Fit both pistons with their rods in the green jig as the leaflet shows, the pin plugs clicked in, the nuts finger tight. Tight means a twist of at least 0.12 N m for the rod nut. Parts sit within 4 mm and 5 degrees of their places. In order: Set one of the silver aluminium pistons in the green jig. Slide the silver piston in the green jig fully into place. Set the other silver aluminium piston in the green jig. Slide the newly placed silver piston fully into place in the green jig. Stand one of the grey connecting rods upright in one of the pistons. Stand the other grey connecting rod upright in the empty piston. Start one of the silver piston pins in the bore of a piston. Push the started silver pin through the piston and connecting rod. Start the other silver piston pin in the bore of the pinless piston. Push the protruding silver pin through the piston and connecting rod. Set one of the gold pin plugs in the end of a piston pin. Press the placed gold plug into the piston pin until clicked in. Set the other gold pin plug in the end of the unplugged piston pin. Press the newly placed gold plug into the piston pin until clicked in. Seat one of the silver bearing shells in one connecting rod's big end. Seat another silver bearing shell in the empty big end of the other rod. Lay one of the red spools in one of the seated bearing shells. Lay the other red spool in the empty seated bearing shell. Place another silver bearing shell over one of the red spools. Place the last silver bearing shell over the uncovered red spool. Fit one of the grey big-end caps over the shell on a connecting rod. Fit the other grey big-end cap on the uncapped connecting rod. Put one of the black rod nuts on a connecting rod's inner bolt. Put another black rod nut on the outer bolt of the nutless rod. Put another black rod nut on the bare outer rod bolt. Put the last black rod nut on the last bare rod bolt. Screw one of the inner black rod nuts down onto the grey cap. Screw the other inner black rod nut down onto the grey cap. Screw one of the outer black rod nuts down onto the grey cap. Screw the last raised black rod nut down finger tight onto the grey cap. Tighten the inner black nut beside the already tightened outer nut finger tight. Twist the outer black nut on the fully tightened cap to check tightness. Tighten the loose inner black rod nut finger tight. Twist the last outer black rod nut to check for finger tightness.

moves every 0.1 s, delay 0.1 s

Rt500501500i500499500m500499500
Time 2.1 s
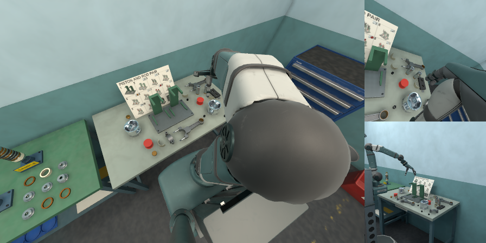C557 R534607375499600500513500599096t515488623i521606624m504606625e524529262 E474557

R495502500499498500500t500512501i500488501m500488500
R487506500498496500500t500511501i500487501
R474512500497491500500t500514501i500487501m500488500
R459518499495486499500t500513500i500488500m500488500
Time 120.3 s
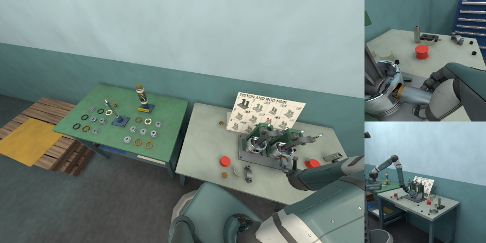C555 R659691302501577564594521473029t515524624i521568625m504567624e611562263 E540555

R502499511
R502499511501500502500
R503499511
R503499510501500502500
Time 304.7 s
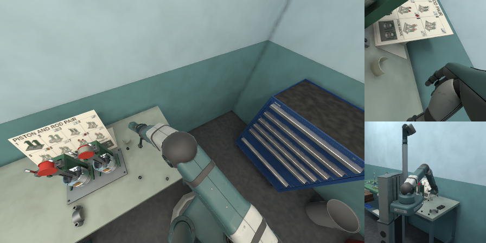C555 R432678365496589545415474545052t515502624i515593625m506544574e502578282 E545555

E619500
E614500
E590500
E555500
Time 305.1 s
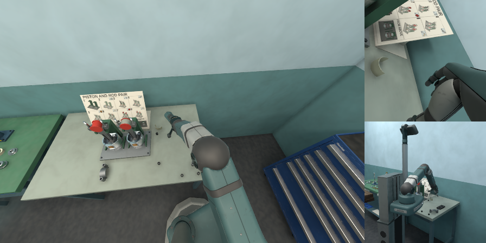C555 R498678382517589542444474579052t515502624i515593625m506543574e524578276 E571555

hold
hold
hold
hold
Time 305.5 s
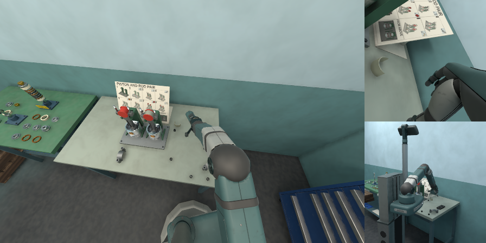C555 R519678381523589539455474585052t515502624i515593625m506543574e530578273 E579555

hold
hold
R493503502500496497500t500502500
R483506504500492492500t500506501i500496501m500500499
R468511507500485486500t500502500i500496500m500500501
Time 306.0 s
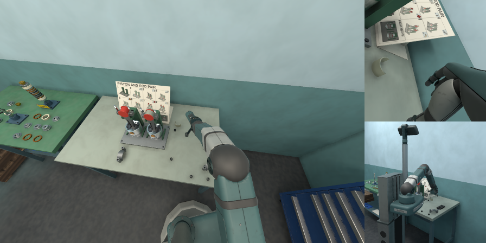C555 R516679382525588541450476583049t515503624i515592626m506544574e528579273 E579555

R457515509500480482500t500503500i500497500m499500500
R451518510501478479500t501506500i501495500m500500498
R451517510502478480500t500501500i501500500m500500499
R461513508502482484500t500498500i500501500m500500501
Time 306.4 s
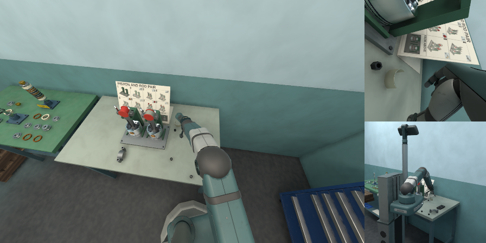C555 R499686386535579550424493564042t516508625i515587626m506544573e520590275 E579555

R473508505501488489500
R486504502501494495500m500500501
hold
hold
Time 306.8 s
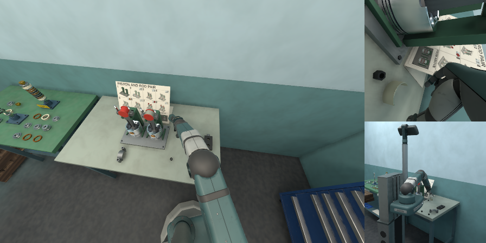C555 R491688388537575555417500555046t515505625i515589626m506543574e517595276 E579555

hold
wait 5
R499507500
R499516499501499499500
R499524499
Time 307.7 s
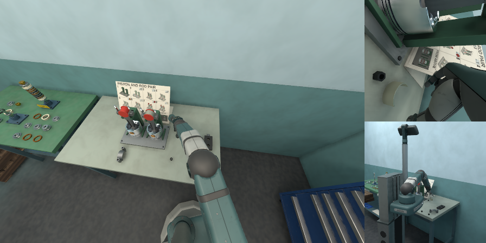C555 R491690388537575555417500555046t515505625i515589626m506543574e516597277 E579555

R499527499502499499500
R499525500
R499520499
R500510500
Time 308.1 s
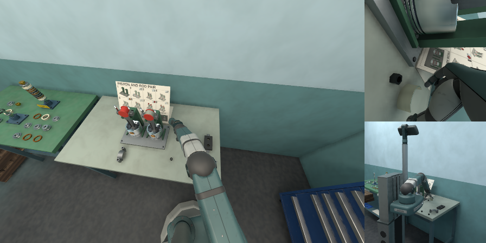C555 R491700388537573557416500554046t515505625i515589626m506543574e516605277 E579555

hold
hold
Rt500504500i500497500
hold
Rt500504500
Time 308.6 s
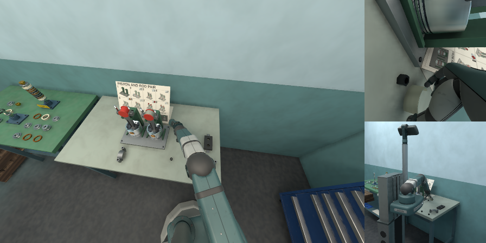C555 R491702388537573557416500554043t515507625i515587626m506543574e516606278 E579555

Rt500504500i500497500
hold
Rt500503500i500497500
Rt500503500i500497500
Rt500503500i500496500
Rt500503500
Rt500503500i500496500
Rt500501500i500499500
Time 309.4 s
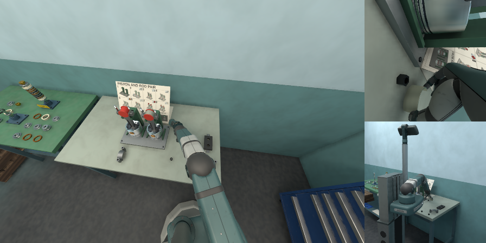C555 R491702388537573557416500554034t515513625i515581626m506543574e516606278 E579555

Rt500505499i500495499m500500498
Rt501509499i501491499m500500497
Rt501510499i501490499m500500497
Rt500511499i501489499m500500497
Rt500511499i501489499m500500497
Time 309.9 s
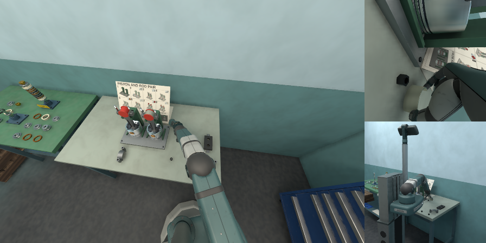C555 R491702388537573557416500554032t515514624i515580625m506544570e516606278 E579555

Rm500500497
Rm500500497
hold
R500499499m500500497
R500491499
R501481499m500500497
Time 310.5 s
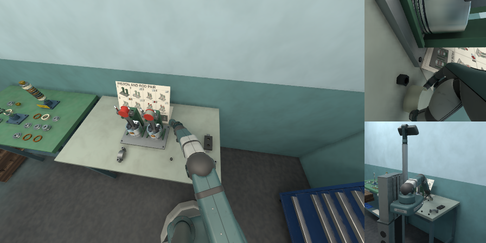C555 R491700388537573557416500554032t515514624i515580625m506544566e516605277 E579555

R506468498499502501500
R514459496499505503500
R528456491498509507500m500501499
R540459486497514510500
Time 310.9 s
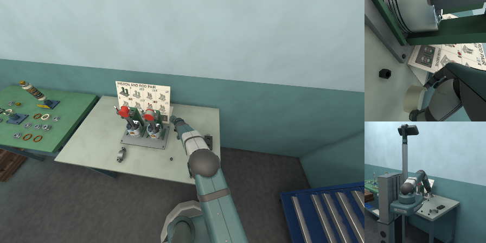C555 R496686386537576554419497559033t515514624i515580625m506544564e519590275 E579555

R548461485496517512500
R551462484496518513500
R552463484497518513500
R553463483497518513500
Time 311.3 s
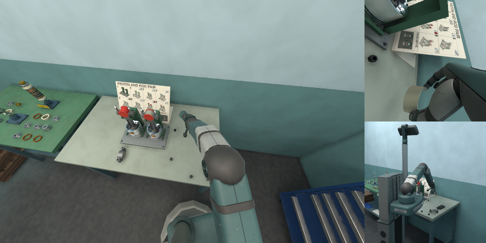C555 R515671379533584542437486577033t515514624i515580625m506545563e528572269 E579555

R553463483498519513500
R554463483498519513500
R553464483498519513500
R554463483499519513500
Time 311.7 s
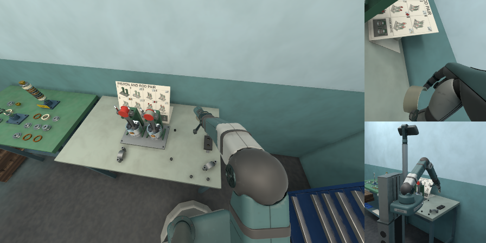C555 R536656372527591532463479590033t515514624i515580625m506545563e537558261 E579555

R554464483500520513500
R555465483500520513500
R555466482500520513500
R555467482501520513500t502512499
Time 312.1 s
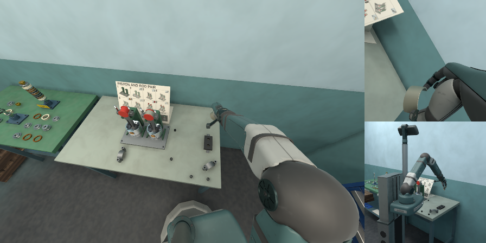C555 R557642364517595526493475596033t515514624i515580625m506545563e545549251 E579555

R556468481502520513500
R557470481502521512500
R558471480503521512500
R558472480504521512500
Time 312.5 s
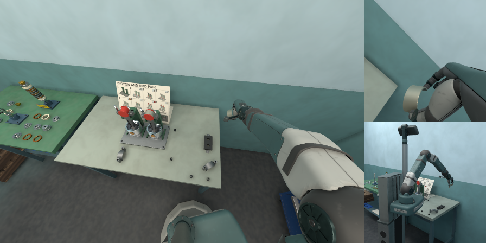C555 R579629357507596526526473593033t516515625i515580625m506545563e551543242 E579555

R558473479504521512500
R559474479505521512500
R559478479506521511500
R560481479506521511500
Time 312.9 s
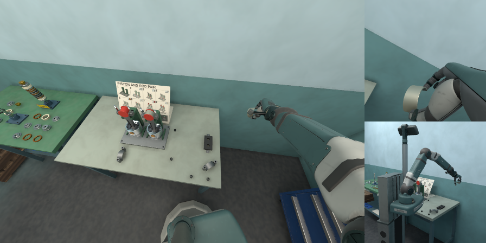C555 R601619349499595532557474578033t516515625i515580625m506545563e556540235 E579555

R561486477507521510500
R562490477508520509500
R560497478508519508500
R554502480508517506500t500511499
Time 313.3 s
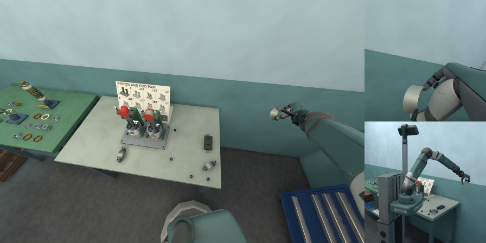C555 R625615341496590543579477556033t516515625i515580625m506545563e562540232 E579555

R541505484506512504500
R529503488504508502500
R515501494502504501500
R506501497
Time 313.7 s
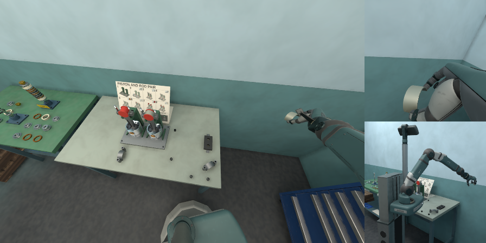C555 R638616337498587549587477544033t516514625i515580625m506545563e566542232 E579555

hold
hold
hold
B500500491
B500500475
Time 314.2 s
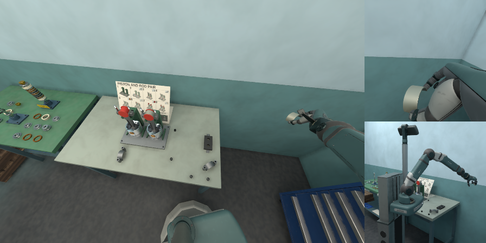C555 R638616336498587549587477544033t516514625i515580625m506545563e567542232 E579555

R501499499 B500500456
R502500498 B500500441
B500500433
R500500499 B500500429
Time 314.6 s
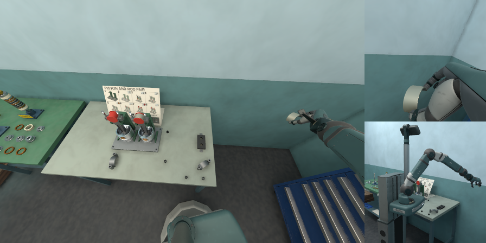C555 R638616336498587549587477544033t516514625i515580625m506545563e567542231 E579555

R500499500501500500500 B500500433
B500500441
B500500455
B500500472
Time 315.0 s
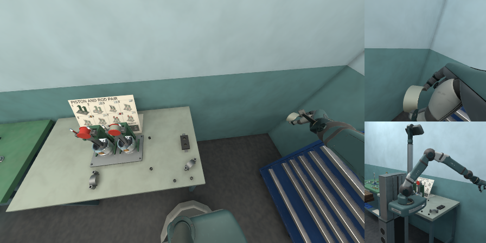C555 R638616336499587550587477543033t516514625i515580625m506545563e567542231 E579555

R499500501
R498500501 B497500500
B493500502
B488500501
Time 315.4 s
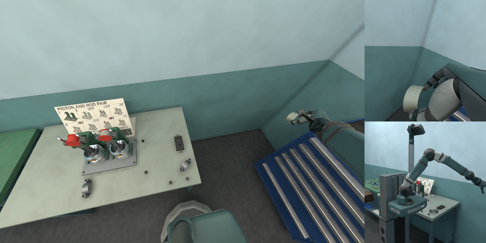C555 R638616336498587550587477543033t516514625i515580625m506545563e565542232 E579555

B483500500
B478500500
B474500500
B471500500
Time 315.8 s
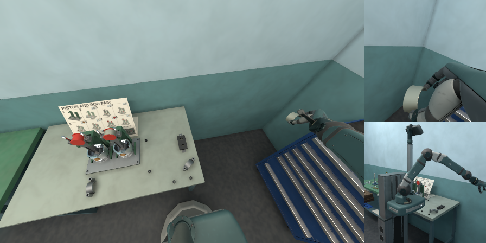C555 R638616336498587550587477543033t516514625i515580625m506545563e565542231 E579555

B466500500
B462500500
B458500500
B454500501
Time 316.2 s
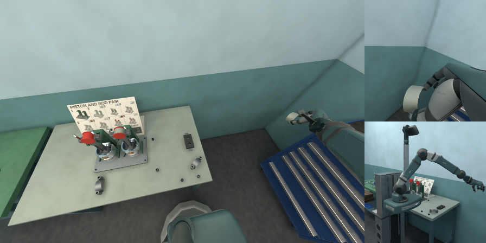C555 R638616336498587550587477543033t516514625i515580625m506545563e564542231 E579555

B450500501
B447500500
B444500500
B441500500
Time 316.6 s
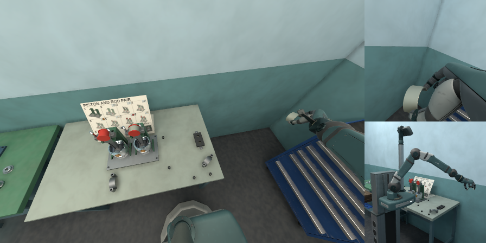C555 R638616336498587550587477543033t516514625i515580625m506545563e564542231 E579555

B437500500
B434500500
B432500500
B430500501
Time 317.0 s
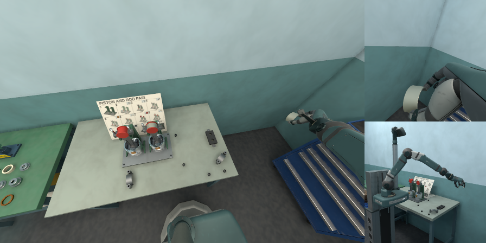C555 R638616336498587550587477543033t516514625i515580625m506545563e563542231 E579555

B428500501
B425500501
B424500500
B423500500
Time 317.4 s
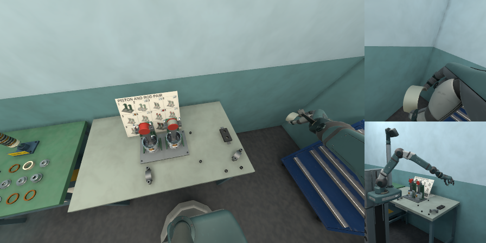C555 R638616336498587550587477543033t516514625i515580625m506545563e562542231 E579555

B422500500
B421500500
B420500500
B419500501
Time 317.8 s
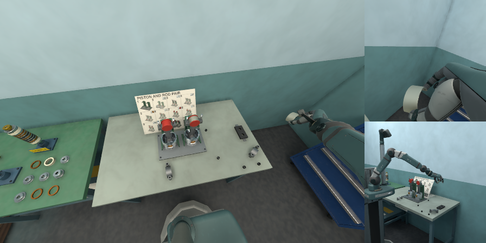C555 R638616336498587550587477543033t516514625i515580625m506545563e562542231 E579555

B419500501
B420500500
B420500500
B420500500
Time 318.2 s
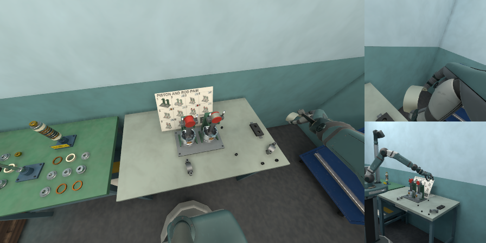C555 R638616336498587550587477543033t516514625i515580625m506545563e562542231 E579555

B421500501
B423500500
B424500500
B426500500
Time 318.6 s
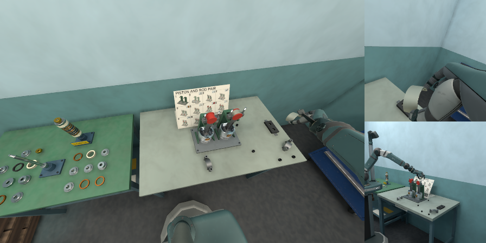C555 R638616336499587550587477543033t516514625i515580625m506545563e563542231 E579555

B428500501
B430500501
B432500500
B434500500
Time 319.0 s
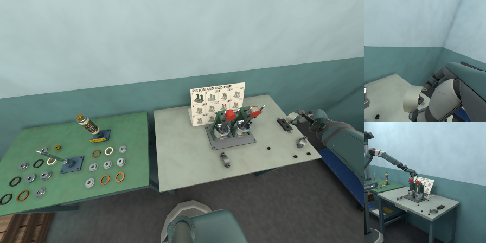C555 R638616336499587550587477543033t516514625i515580625m506545563e563542231 E579555

B438500500
B441500501
B444500500
B447500500
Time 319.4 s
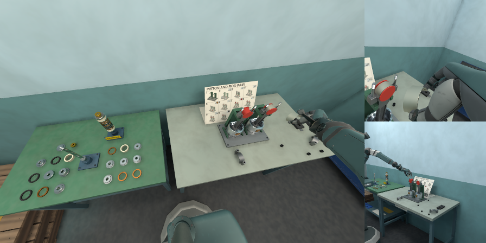C555 R638616336498587550587477543033t516514625i515580625m506545563e563542231 E579555

B450500500
B454500500
B458500500
B463500500
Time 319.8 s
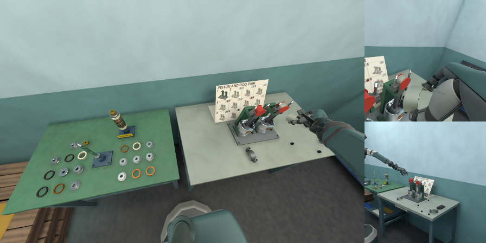C555 R638616336499587550587477543033t516514625i515580625m506545563e565542231 E579555

B466500501
B471500500
B475500500
B480500500
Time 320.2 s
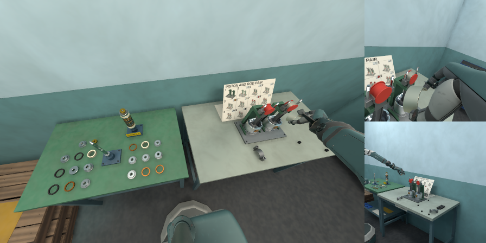C555 R638616336499587550587477543033t516514625i515580625m506545563e566541232 E579555

B483500500
B488500500
B493500500
hold
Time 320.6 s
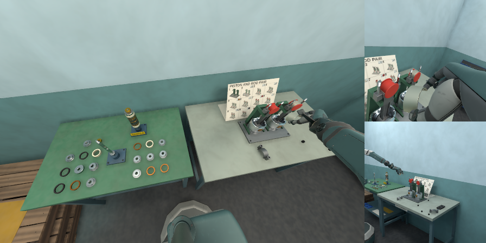C555 R638616336499587550587477543033t516514625i515580625m506545563e567541232 E579555

hold
hold
hold
hold
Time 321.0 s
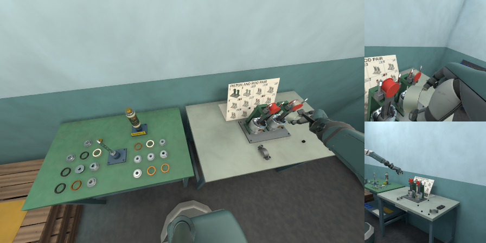C555 R638616336498587550587477543033t516514625i515580625m506545563e566542232 E579555

hold
R502503506502501502500
R504506513504503504500
R508511524508506508500
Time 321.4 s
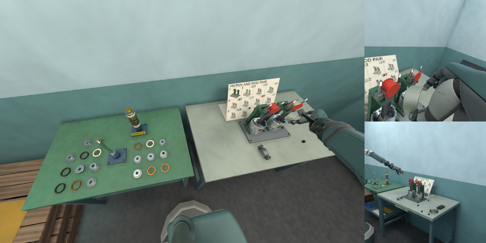C555 R639617338498586551588477542033t516514625i515580625m506545563e568543234 E579555

R511515533511508511500
R513520541513510513500
R514521544514510514500
R512521542514509514500
